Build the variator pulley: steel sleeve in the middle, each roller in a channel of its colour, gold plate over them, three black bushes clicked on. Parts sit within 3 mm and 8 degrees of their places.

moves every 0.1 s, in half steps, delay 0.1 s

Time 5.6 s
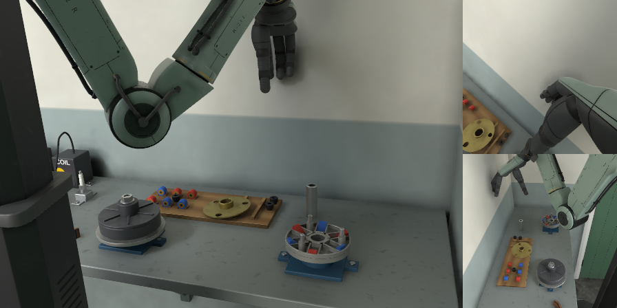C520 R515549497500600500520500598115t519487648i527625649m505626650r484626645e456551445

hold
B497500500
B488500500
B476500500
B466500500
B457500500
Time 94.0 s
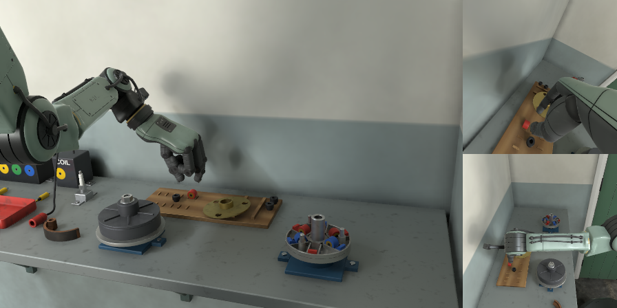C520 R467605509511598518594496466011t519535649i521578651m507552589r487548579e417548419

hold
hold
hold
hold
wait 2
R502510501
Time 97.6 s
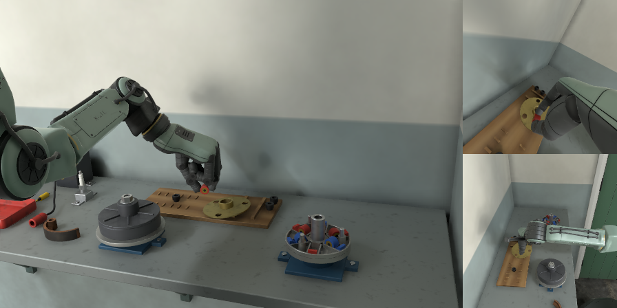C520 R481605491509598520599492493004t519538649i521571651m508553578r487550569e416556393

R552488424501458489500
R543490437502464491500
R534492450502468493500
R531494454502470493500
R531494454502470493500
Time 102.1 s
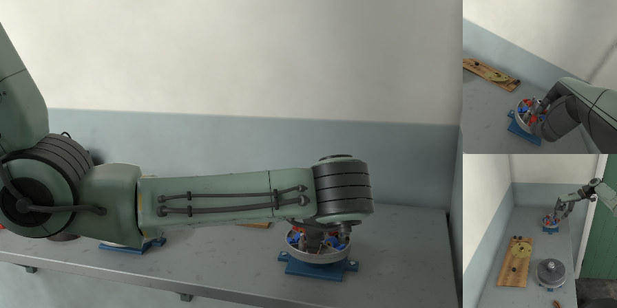C520 R528599428493593537534468588010t520535649i520578650m508551587r487548579e439554377

R452464570491516496500r500500501
R442486592488522495500m500501502
R442498592488524495500
R450504584488522495500
R456508578488522495500
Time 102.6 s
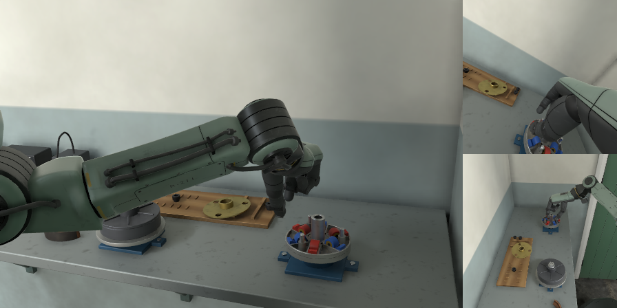C520 R516593446501596528547475584010t520535649i521577650m508552589r487548580e422557380

R458508575489522497500
R457508573489522497500
R457508573489522497500
R458510575489520497500
R458510577489520499500
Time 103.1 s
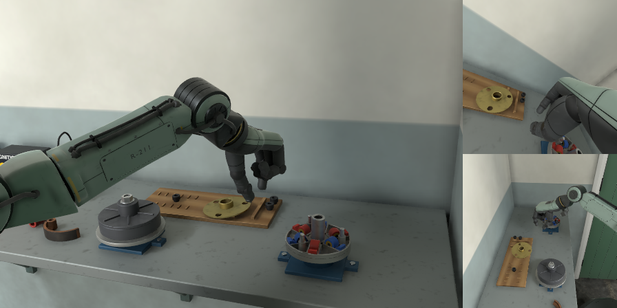C520 R504595466509598515564483575010t520535649i521577650m508552589r487548580e415558380

R456512578489520499500
R457512580489520499500
R457520580490518501500
R460524575492516500500
R474524550494510500500
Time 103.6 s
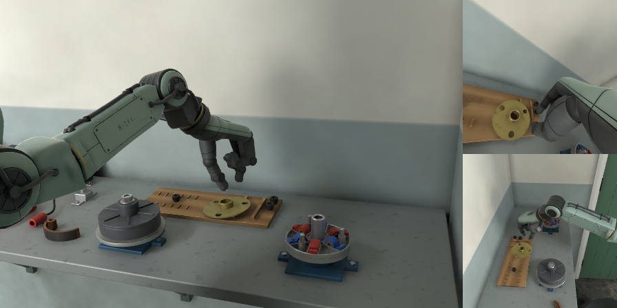C520 R491599487512599502577489563010t520535649i521577650m508552589r487548580e419556391

R488520526498506501500
R496510507
hold
hold
hold
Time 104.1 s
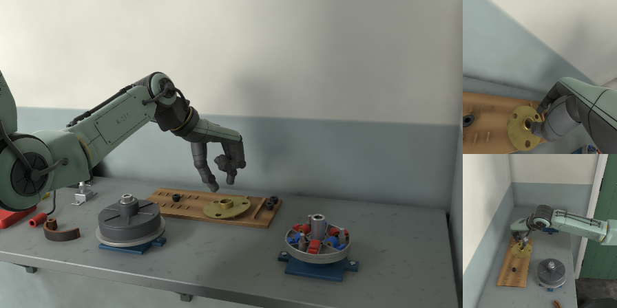C520 R488604494512599498580491559010t520535649i521577650m508552589r487548580e420555397

R501502502
hold
hold
hold
R502506499t500497500i500503500
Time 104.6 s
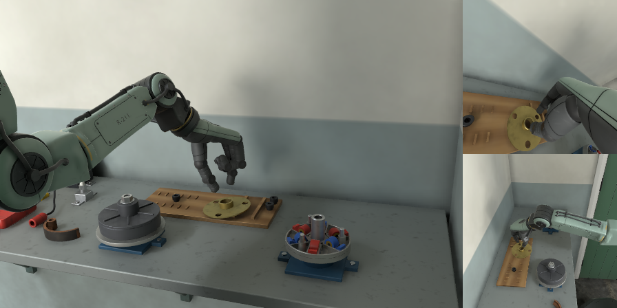C520 R488604494512599498580491559010t520535649i521577650m508552589r487548580e420555397

R502514499t500493500i499507500
R502520499t500492500i499508500
R502520499
R502520499
R502522499
